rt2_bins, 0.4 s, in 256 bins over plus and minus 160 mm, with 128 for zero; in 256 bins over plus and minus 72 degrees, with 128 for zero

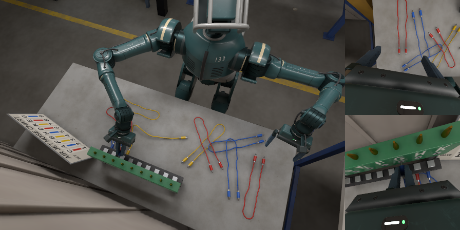R 618 -230 960, 59 -1 -81, -1 -100 1, 13. L 376 427 1038, 35 -5 -93, -19 -98 -1, 110. Base. Camera 744 116 1935, -36 -18 -91, -37 93 -3

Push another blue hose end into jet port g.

0 136 128 129 128 127 128 255 128 128 128 128 128 128 0 128 128 128
